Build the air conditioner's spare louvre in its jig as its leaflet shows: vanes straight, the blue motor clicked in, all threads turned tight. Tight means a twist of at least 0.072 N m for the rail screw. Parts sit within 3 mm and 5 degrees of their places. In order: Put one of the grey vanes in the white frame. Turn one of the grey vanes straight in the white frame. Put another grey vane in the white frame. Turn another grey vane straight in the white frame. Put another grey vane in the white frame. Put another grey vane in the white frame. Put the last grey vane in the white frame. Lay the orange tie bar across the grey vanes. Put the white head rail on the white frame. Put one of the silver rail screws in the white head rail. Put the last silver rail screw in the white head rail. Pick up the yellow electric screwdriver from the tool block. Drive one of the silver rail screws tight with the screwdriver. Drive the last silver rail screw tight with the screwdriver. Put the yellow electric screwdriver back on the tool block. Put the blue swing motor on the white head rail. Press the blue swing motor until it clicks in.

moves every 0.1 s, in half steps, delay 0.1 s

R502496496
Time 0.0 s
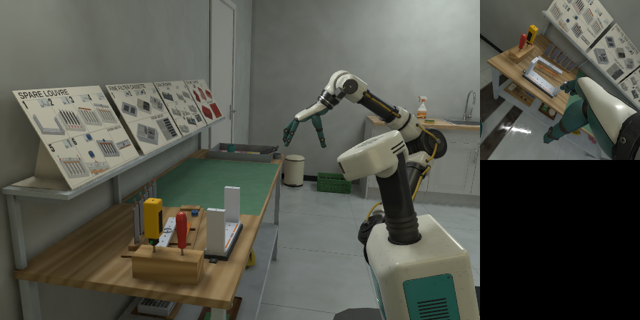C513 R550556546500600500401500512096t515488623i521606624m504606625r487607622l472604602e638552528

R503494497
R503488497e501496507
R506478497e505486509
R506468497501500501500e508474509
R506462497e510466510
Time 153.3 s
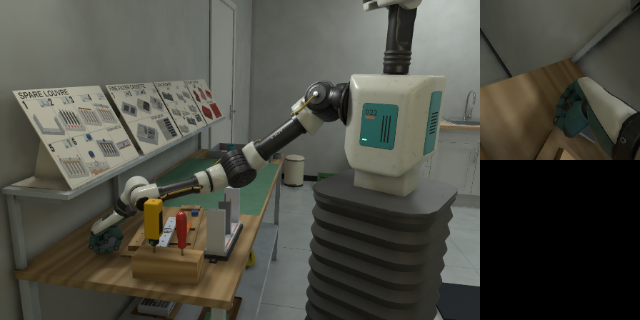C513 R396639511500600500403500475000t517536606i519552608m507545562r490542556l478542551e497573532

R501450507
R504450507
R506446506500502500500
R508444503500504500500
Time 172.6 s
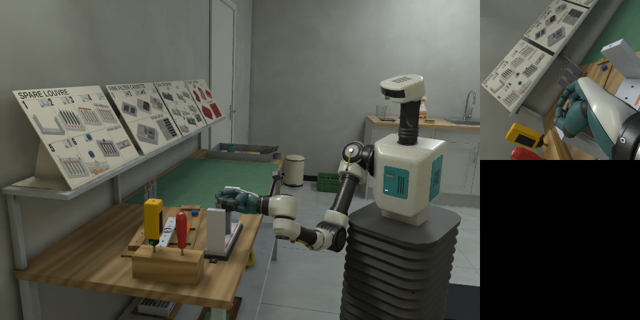C513 R479599528409498459459499591000t518535606i520551607m507545562r490543556l478542551e582646567

R504498502500496508500
hold
hold
R503496500499500501500
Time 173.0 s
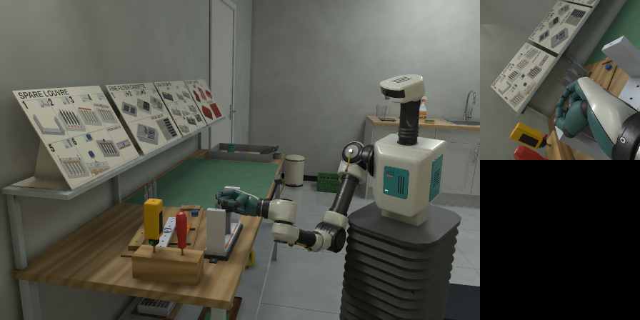C513 R479599528410494456456497590000t518535606i520551607m507545562r490543556l478542551e583647568

hold
hold
hold
hold
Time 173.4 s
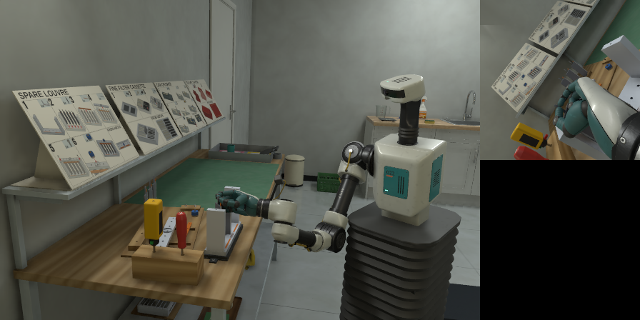C513 R479599528410493456457498590000t518535606i520551607m507545562r490543556l478542551e583647568

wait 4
R501498501
hold
hold
hold
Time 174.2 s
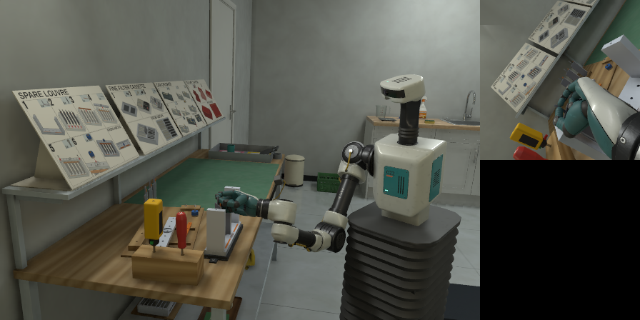C513 R479600528410493456457498590000t518535606i520551607m507545562r490543556l478542551e582647569

R503498500
hold
hold
hold
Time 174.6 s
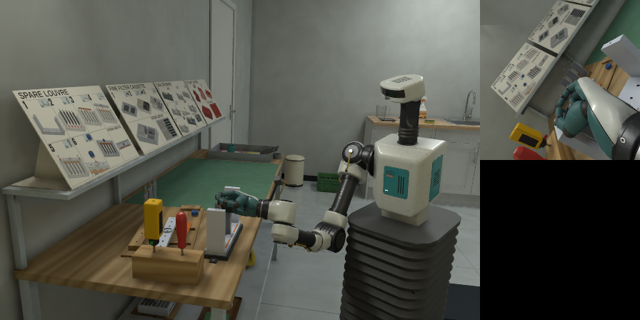C513 R479600528410493456457498590000t518535606i520551607m507545562r490543556l478542551e583647569

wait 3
R501496499
R501498499
R503500500
hold
R503500500
R503500500
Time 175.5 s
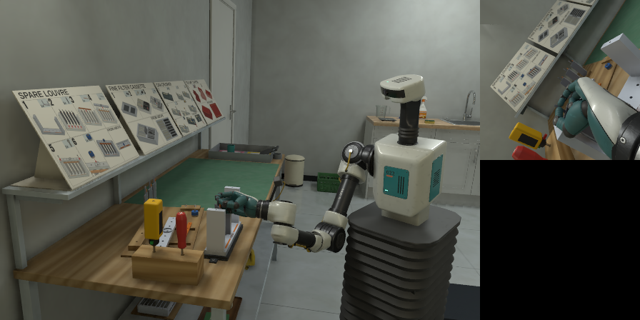C513 R479600528410493456457498590000t518535606i520551607m507545562r490543556l478542551e583647569

hold
R503500500
hold
hold
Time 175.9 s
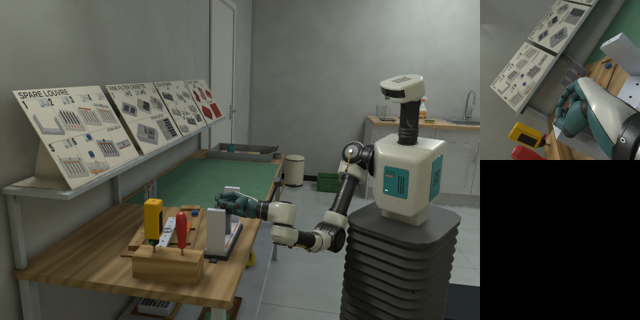C513 R479601528410493456457498590000t518535606i520551607m507545562r490543556l478542551e583648569

hold
R504498502
hold
R504500502
R506500500
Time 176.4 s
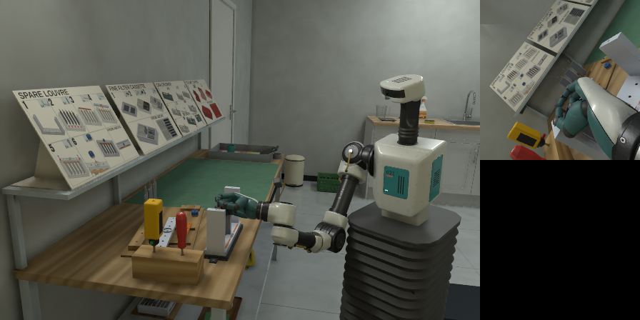C513 R479602528410493456457498590000t518535606i520551607m507545562r490543556l478542551e583648570

R506504500
R506504500
R506504500
R506504500
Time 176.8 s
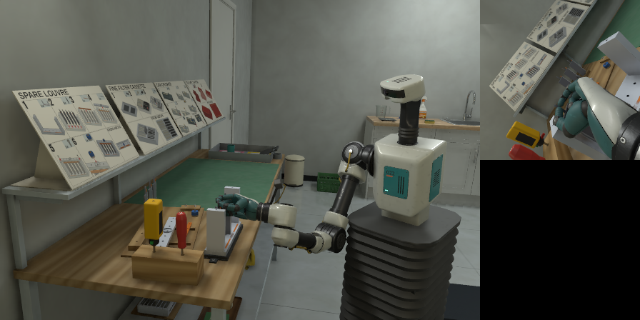C513 R479603528410493456457498590000t518535606i520551607m507545562r490543556l478542551e584648570

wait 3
Rt500502499i500498499
Rt499500500i500499500
Rt500498500i500502500
Rt500495502i500505500
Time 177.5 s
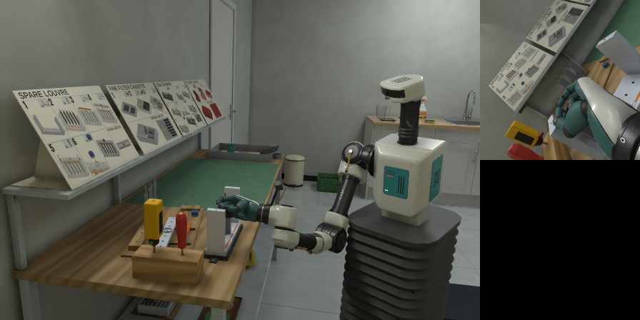C513 R480604528410493456457498590000t517535606i519552608m507545562r490543556l478542551e584649570

Rt500493502i499510500m500499503r500499502l500499501
Rt500497500m500499506r500497503l500498505
Rt500498499r500498506l500499504
Rt500498499m500500506r500499504l501498504
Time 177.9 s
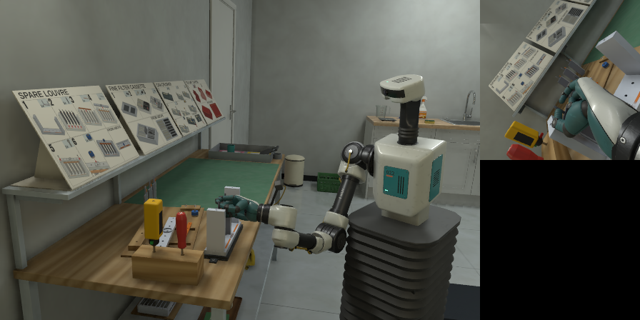C513 R480604529410493456456498590006t518532607i519561608m507544566r490541558l478540553e584649571

Rm500500506r500500503l501499504
R503496500r500500502l501499504
R503496500501500499500t500497501m499499503r500500502
R503494500502500496500t500497501r500500502
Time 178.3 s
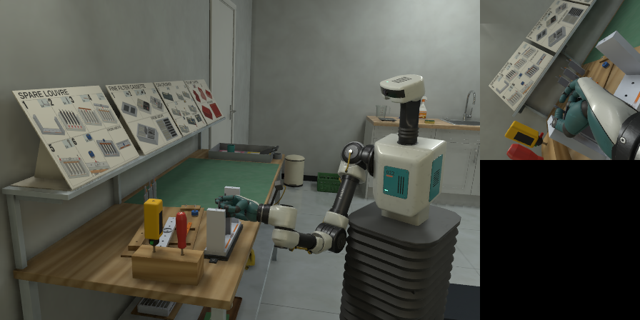C513 R480604529410493456456498590006t518532606i518562608m507544573r490540562l479539558e584649571

R503492500505500487500t500497501m500500501r500500502l500500501
R503490500509502478500r500500502
R503488497512502469500t500497501r500500502
R502488496514504465500
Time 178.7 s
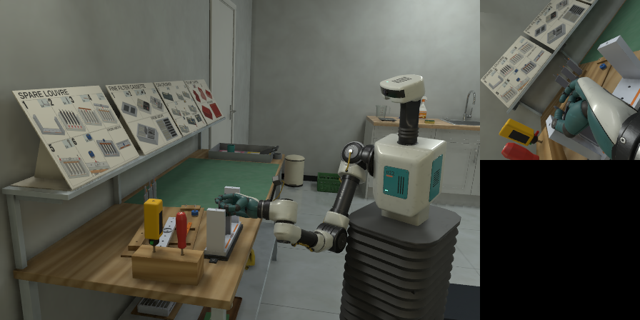C513 R480604529410508457456499590007t518530606i518562608m507544574r490540565l479539559e584647566

R502490496515502464500
R503492497516502462500
R504492499518500464500
R504492499518500464500t499500500
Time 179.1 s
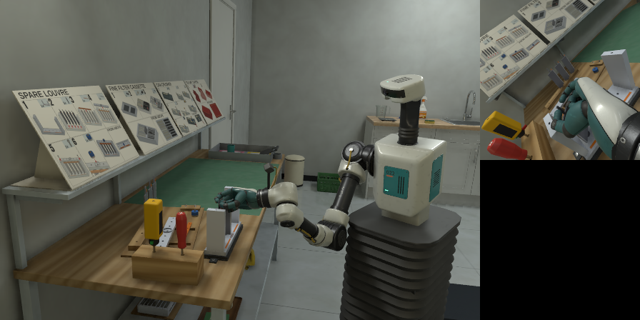C513 R480604528414532459457500590009t518529607i518562608m507544574r490540566l479539559e581642561

R504492499516500465500t500502500
R503492497516502465500t500503500
R501492499518500464500
R503492500518500464500
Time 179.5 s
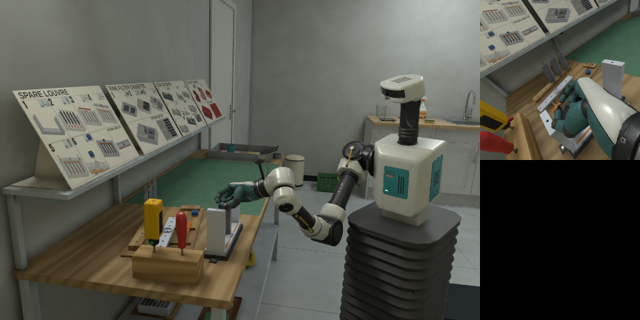C513 R480604528427560466457500590007t518531607i518562608m507544574r490540566l479539559e573632553

R503492500516500465500
R503492500518500466500
R503492500516500468500
R503494500513500471500
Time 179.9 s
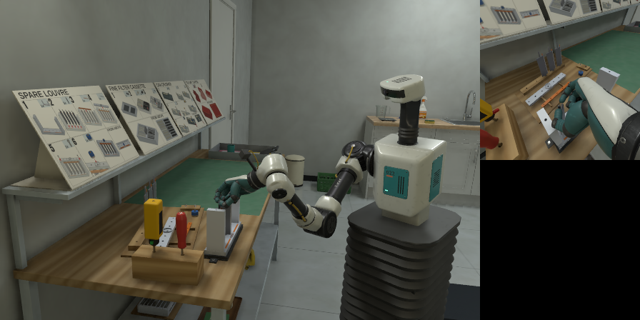C513 R481604529444579474457500590006t518532607i518562608m507544574r490540566l479539559e566622550

R503494500510500479500
R503496500507500485500
hold
R503494500502500496500
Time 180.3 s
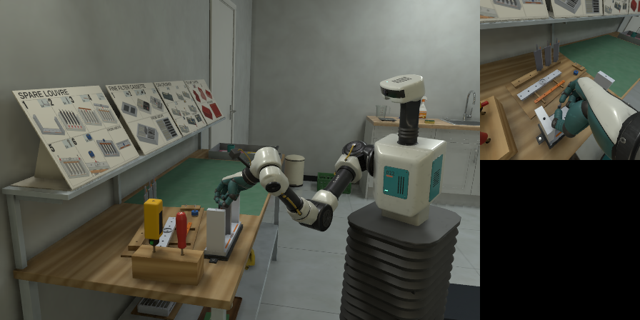C513 R481604529454586478457500590006t518532607i518562608m507544574r490540566l479539559e563617549

hold
R503496500500500500500
hold
hold
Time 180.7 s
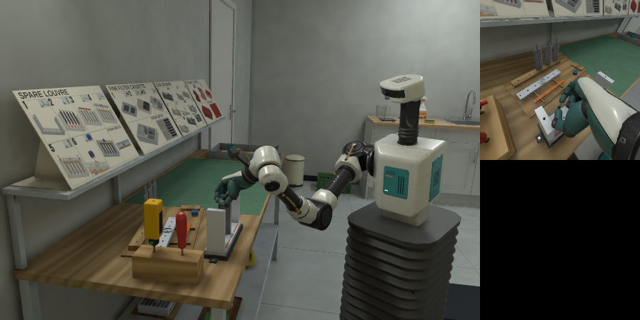C513 R481604529455587479457500590006t518532607i518562608m507544574r490540566l479539559e563617549

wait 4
R501498499
R500498497
hold
R501496499
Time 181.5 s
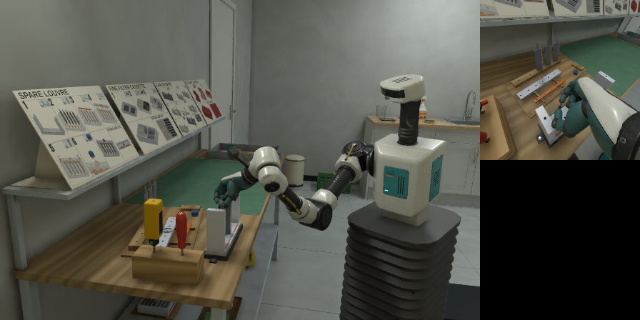C513 R481605528455587479457500590006t518532607i518562608m507544574r490540566l479539559e563617549

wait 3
Rt500504500i500495500
hold
Ri500495500
Rt500503499i501495500
Ri501495500
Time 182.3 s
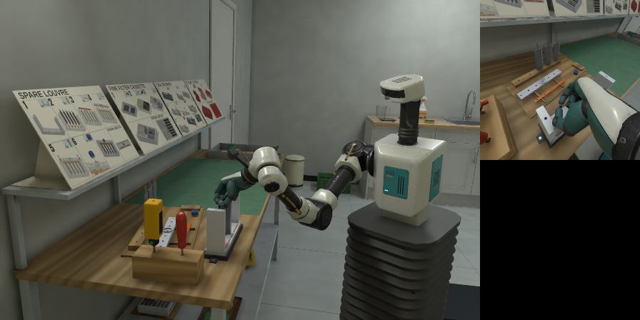C513 R481605528455587479457500590000t518535607i518557608m507544574r490540566l479539559e563617549

Rt500497500i501495500
Rt500499499i500499499
Rt500503498i500498498m500500497r500500498l500501498
Rt500505497r500500497l501500497
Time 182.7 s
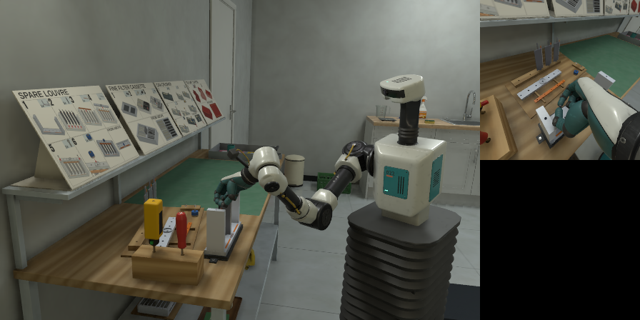C513 R481605528455587479457500590000t518534606i519553608m507544574r490540566l479539559e563617549

Rt501506498i501496498m500500497l501501497
Rm500500497r500500497l501501497
Rm500500497r500500497
Rm500500497l500500498
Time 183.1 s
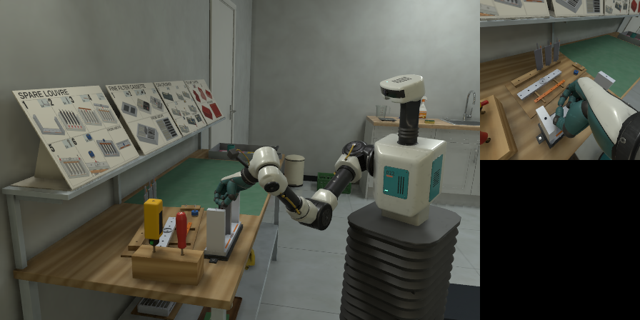C513 R481605528455587479457500590000t518537606i520553608m507544570r490540562l479540556e563617549

R503496500500498500500m500500497r500500497l500500498
R503496500500486500500m500500497l500500498
R503496500500472500500
R503496503501464501500m500500497r499501498l500501498
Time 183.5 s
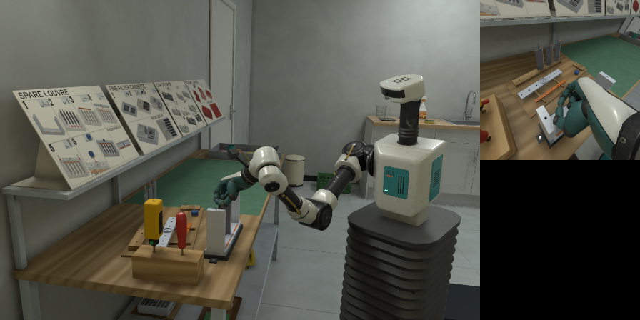C513 R481605528456587476452500588000t518537606i520553608m507544566r491540559l479540553e563618550

R503494503501462501500
R501496501500462500500
R501496501500462500500m500501498r500501499l500501499
R501496501500462500500
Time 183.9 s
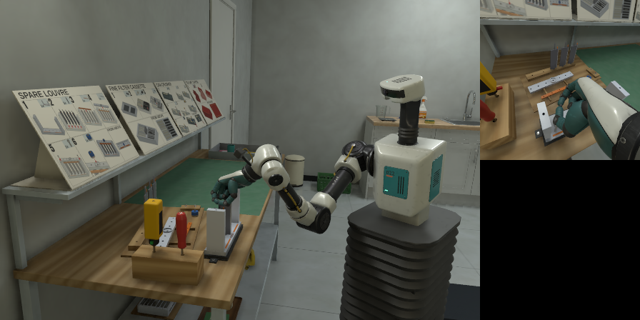C513 R481605528463587467433500574000t518537606i520553608m507544564r490541557l478541552e563622553

R503494500499462501500
R501496501499462501500t501502499i500497498m500500501r500501500
R501496501500462500500t501501500i500498499m500499503r500501501l501499501
R501496501500462500500m500499504r500500502l501499502
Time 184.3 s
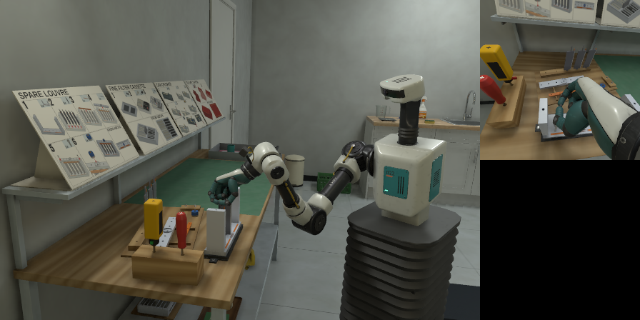C513 R481605528474586457414499550000t518536606i519553608m507545563r490542557l478542551e559626561

R503496500500464500500r500499503l501499503
R501496499500468500500t500502499m500500502
R501496499500472500500
R503496500500480500500
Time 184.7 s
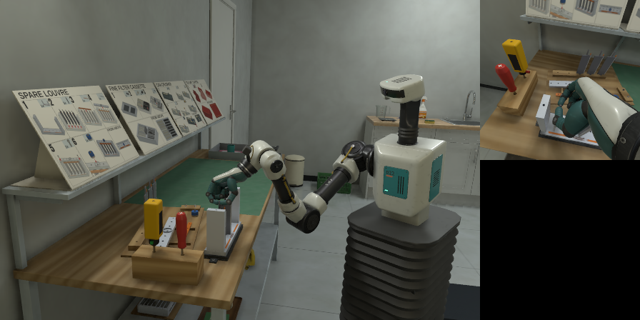C513 R481605528486587452404500528000t518536606i519553608m507544567r490541560l479541554e555627568

R501496501500488500500
R503496500500494500500
hold
hold
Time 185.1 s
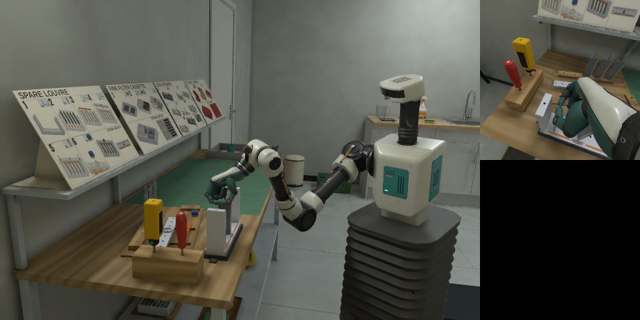C513 R481605528490587451402500520000t518536606i519554608m507544567r490541560l479541554e554627570

hold
Rt500503499i500497498
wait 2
R503496500500504500500r500500499
R503496500500508500500l500500499
R503496500500508500500i501496498m500500499
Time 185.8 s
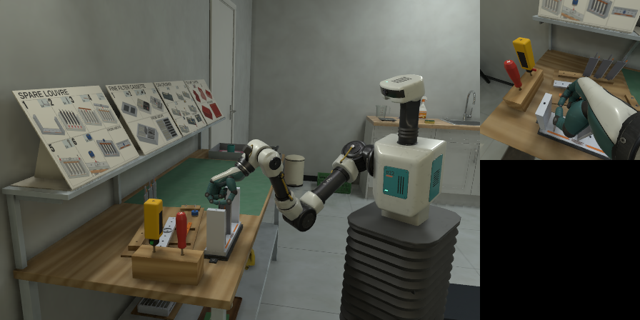C513 R481605528489587451402500522000t518536606i519553608m507544567r490541560l479541554e554627569

Rr500501499
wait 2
Rt500502499i500498499
R504496499t500501500i499500500r500499500
Rt500498500i500502500
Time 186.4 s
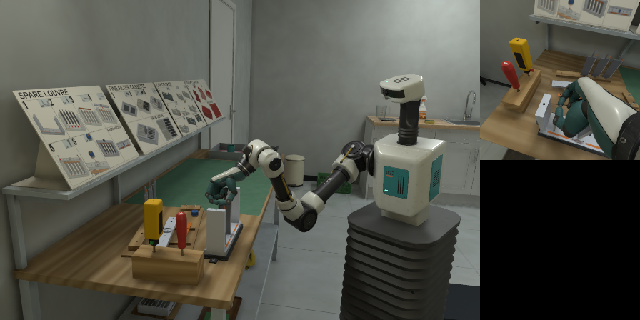C513 R481605528488587452403500525000t518536606i519553608m507544566r490542559l479541553e555627569

Rt500495501i500504500
Rt500493500i499509499m500500502r500500502l500500502
Rt500495500m500499505r500500503l500499504
Rt500500499i499505500m500500506r500500504
Rt500502500m500500505r499500503l500499504
